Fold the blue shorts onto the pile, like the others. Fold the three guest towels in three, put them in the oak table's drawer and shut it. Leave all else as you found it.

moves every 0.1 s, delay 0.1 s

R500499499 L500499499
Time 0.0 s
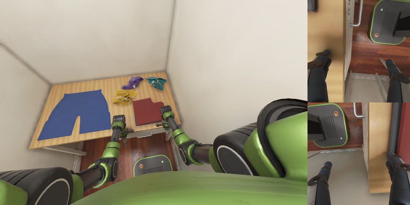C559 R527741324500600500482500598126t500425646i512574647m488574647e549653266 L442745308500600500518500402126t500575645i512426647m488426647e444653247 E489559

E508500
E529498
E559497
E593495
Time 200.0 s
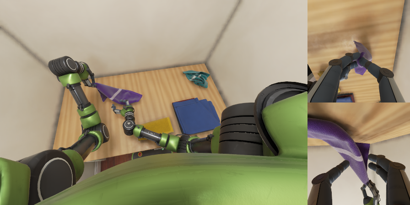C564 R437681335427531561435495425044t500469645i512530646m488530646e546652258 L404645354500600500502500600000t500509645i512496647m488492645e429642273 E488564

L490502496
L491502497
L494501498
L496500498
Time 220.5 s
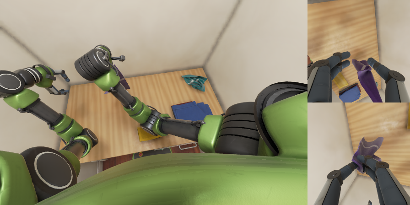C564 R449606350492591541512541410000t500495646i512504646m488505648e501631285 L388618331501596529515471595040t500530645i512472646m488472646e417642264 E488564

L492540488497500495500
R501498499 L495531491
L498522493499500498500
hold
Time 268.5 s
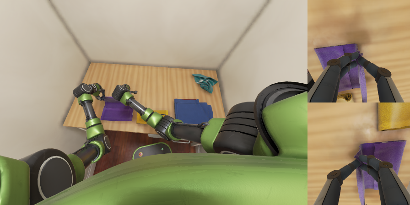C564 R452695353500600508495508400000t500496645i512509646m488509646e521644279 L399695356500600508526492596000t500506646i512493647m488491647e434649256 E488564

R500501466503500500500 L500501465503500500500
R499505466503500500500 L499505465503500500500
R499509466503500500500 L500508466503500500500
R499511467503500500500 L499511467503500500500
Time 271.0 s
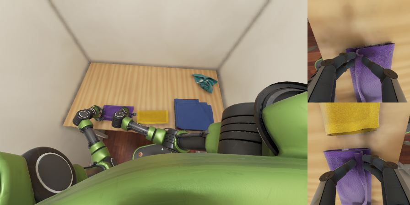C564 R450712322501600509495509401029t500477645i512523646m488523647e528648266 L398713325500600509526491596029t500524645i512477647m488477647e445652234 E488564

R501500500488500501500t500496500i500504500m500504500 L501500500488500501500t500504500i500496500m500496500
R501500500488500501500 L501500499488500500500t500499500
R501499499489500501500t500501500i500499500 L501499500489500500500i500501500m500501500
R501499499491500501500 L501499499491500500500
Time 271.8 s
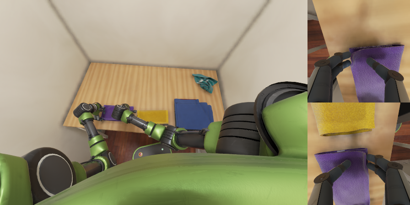C564 R450713321500600490495490401036t500473645i512526647m488526647e526647270 L398713324499600491526509596036t500527645i512474647m488474646e441652240 E488564

hold
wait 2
R501499498499500500500 L500499498
R501499496 L500500496499500500500
R501500493497500500500 L500500493497500500500
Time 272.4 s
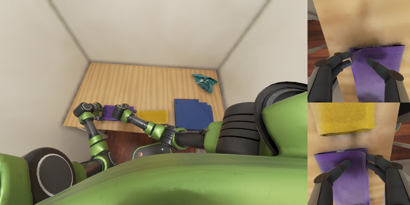C564 R450713321499599490495489401036t500473645i512526647m488526647e526647270 L398713324500599490526510596036t500527645i512474647m488474646e441652240 E488564

R501501489496500501500 L501501489496500500500
R500501483495500501500 L501500484495500501500
R500501479495500501500 L500500479495500501500
R500500475 L500500475
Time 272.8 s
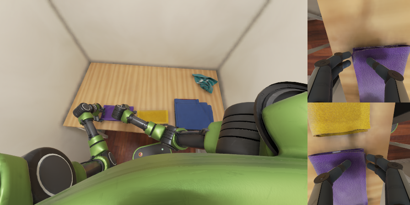C564 R450713318499599486495486401036t500473645i512526647m488526647e527647269 L398713321499599486526513596036t500527645i512474647m488474646e441652240 E488564

R500500474 L500500473
R500499474 L500499474
R500497477 L500497476
R500492479501500500500 L500491479501500500500
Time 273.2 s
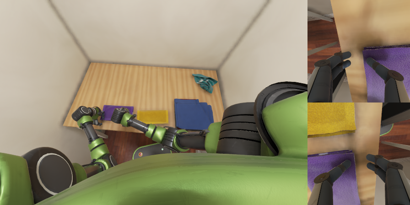C564 R450713310499599483495483402036t500473645i512526647m488526647e529648267 L397713312499599483526516595036t500527645i512474647m488474646e445652234 E488564

R500485482503500500500 L500485482503500500500
R500480487504500499500 L501480487504500500500
R501477492505500499500 L501477492505500500500
R501476496506500499500 L501476496506500500500
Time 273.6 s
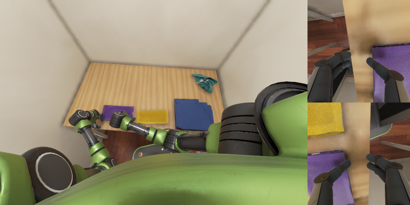C564 R449709305499599486495486401036t500473645i512526647m488526647e530649265 L397709307499599487526513596036t500527645i512474647m488474646e448652230 E488564

R501476498507500500500 L501475499507500499500
R501475499507500500500 L501475499507500499500
R501475499507500500500 L501475499507500499500
R502477500506500500500 L501477500506500500500
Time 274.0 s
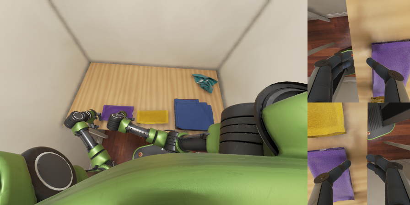C564 R449702305499600493495493400036t500473645i512526647m488526647e531649264 L397703307500600493526507596036t500527645i512474647m488474646e449652229 E488564

R502480500505500500500 L501480500505500500500
R501485500504500500500 L501485500504500500500
R501490500 L501489500503500500500
R501494500
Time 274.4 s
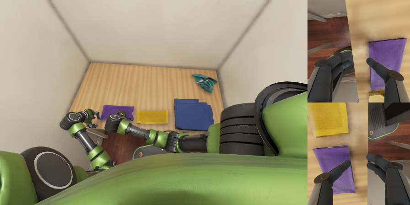C564 R449696305499600499495499400036t500473645i512526647m488526647e531649263 L397696308500600499526501597036t500527645i512474647m488474646e450652228 E488564

hold
hold
hold
R503497501501500500500 L504497502t500505500i500496500m500496500
R506493503 L507493505
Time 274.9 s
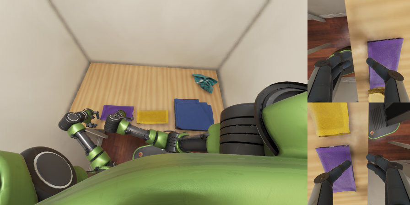C564 R449695305499600500495500400036t500473645i512526647m488526647e531649263 L397695308500600500526500597036t500527645i512474647m488474646e451652228 E488564

R512487508 L513487511501501500500m500496500
R518480513501501500500 L519481518
R525471519 L528474526501502500500
R532465525502501500500 L535468534502502499500
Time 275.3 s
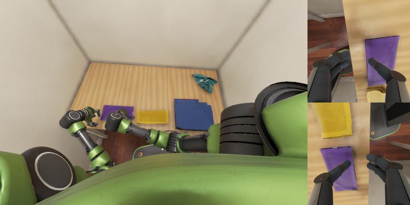C564 R452692307500600501495501400036t500473645i512526647m488526647e533650263 L400692311500600501526499596045t500532645i512470647m488470647e450652228 E488564

R536462528 L540465538502502499500
R538461530502501501500 L543465540502502499500
R539462530502501501500 L544466541502502499500
R540464530 L544468541502502499500
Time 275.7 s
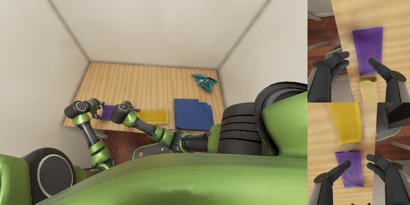C564 R462680316499600502494502400036t500473645i512526647m488526647e537651263 L411682322500600502529498596045t500532645i512470647m488470647e446652232 E488564

R540467530502501500500 L544471542502503499500
R540470531502501500500 L545474542502503499500
R541472531503501500500 L545477543502503499500
R541474531503501500500 L546479543503502499500
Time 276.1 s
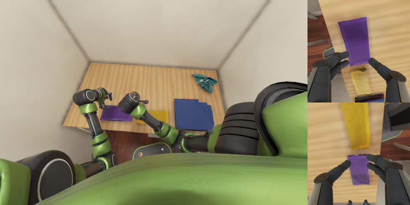C564 R476668327498600504493504400036t500473645i512526647m488526647e541651264 L426672337501600504532496595045t500532645i512470647m488470647e442652244 E488564

R541475532 L546480544503502499500
R541475532502502500500 L546481544503503499500
R541476533502502500500 L547481544
R542477533503502500500 L547481544502503499500
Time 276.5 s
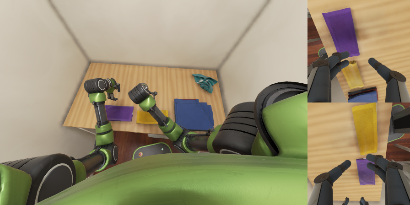C564 R488661337498600506491506401036t500473645i512526647m488526647e542651266 L440666351502600507534493594045t500532645i512470647m488470647e443650256 E488564

R542478533 L547482545502503499500
R543479533503501501500 L547483545503503499500
R543480533 L547484545503503499500
R543481533503501501500 L548485546
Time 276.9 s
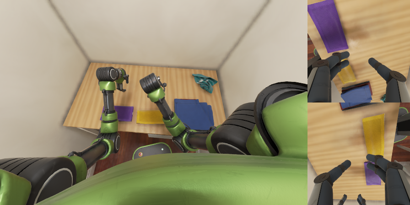C564 R501654348497600509490508401036t500473645i512526647m488526647e543651270 L455660365503600508537491593045t500532645i512470647m488470647e446645269 E488564

R543482533 L548486546503503499500
R543483534502501500500 L548488547
R544485534502501500500 L549490547503503499500
R543487534503501500500 L548491546
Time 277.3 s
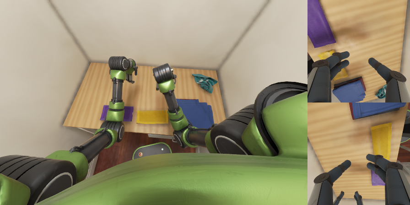C564 R515648358496599511489510401036t500473645i512526647m488526647e544650276 L470657380504599510539489591045t500532645i512470647m488470647e452638282 E488564

R539490530 L543493541503503499500
R533491525502501500500 L537495534
R524494518 L526497524
R516495512501501500500 L518498516
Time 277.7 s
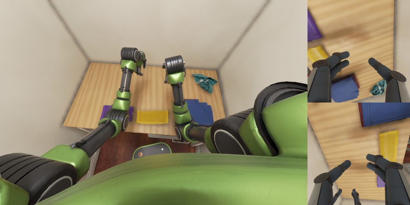C564 R527645368496599513488512401036t500473645i512526647m488526647e545648281 L484655393505599512542487590045t500532645i512470647m488470647e457631291 E488564

R508498506 L509498508
hold
hold
hold
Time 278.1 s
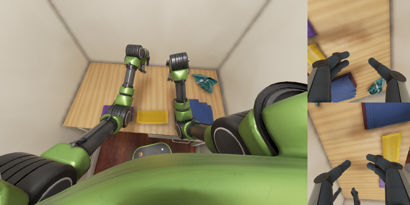C564 R530645370496599513487512402036t500473645i512526647m488526647e546648282 L487655396505599513542486590045t500532645i512470647m488470647e458629293 E488564

hold
R500499499
L499499499
R499499498 L498499499
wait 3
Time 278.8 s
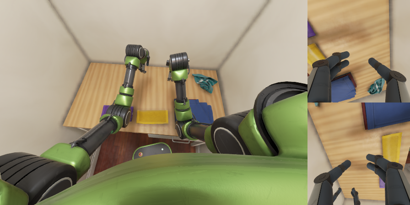C564 R530645370496599513487513402036t500473645i512526647m488526647e546648282 L487654397505599513542486590045t500532645i512470647m488470647e458629293 E488564

R499499499
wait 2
B502497497
B506489490
B511476480
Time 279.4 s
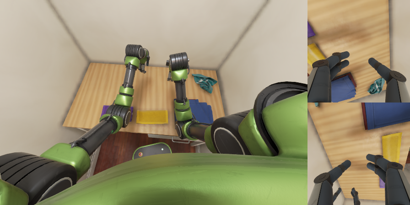C564 R530644371497599513487513402036t500473645i512526647m488526647e547648283 L487654397506599513542486590045t500532645i512470647m488470647e460629294 E488564

B516464471
R507502503500500501500 B521453462
B524446456
R504500500 B526441452
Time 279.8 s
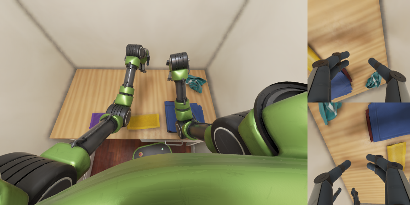C564 R531645371496599513487513402036t500473645i512526647m488526647e547648283 L488655397506599513542486590045t500532645i512470647m488470647e460629294 E488564

B526441451
B524443452
B522449457
B519457464
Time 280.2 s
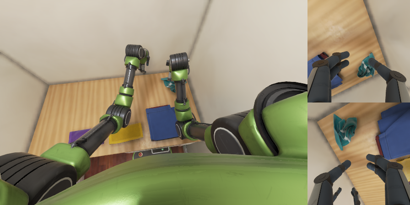C564 R530645370496599513487513402036t500473645i512526647m488526647e545648281 L486655396505599513542486590045t500532645i512470647m488470647e458629292 E488564

B515467472
B510478481
hold
hold
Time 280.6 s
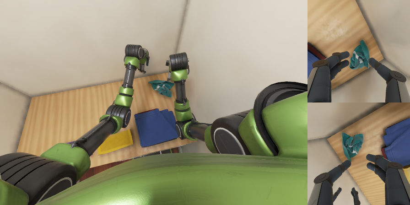C564 R528645370496599513487513402036t500473645i512526647m488526647e543648281 L485655396505599513542487590045t500532645i512470647m488470647e456629291 E488564

hold
hold
hold
L504501501500501500500
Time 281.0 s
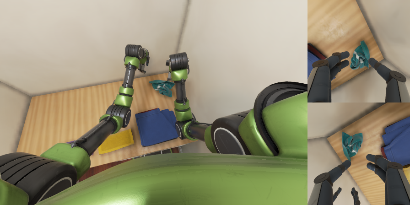C564 R530644371496599514487513402036t500473645i512526647m488526647e547648283 L487654397506599513542486590045t500532645i512470647m488470647e460629294 E488564

hold
L500499499
hold
hold
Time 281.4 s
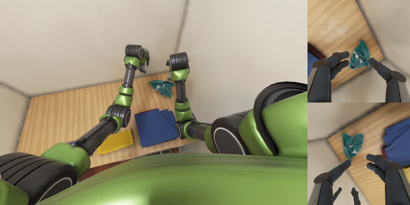C564 R530645370496599513487513402036t500473645i512526647m488526647e546648282 L487655396506599513543486589045t500532645i512470647m488470647e458629293 E488564

hold
hold
hold
hold
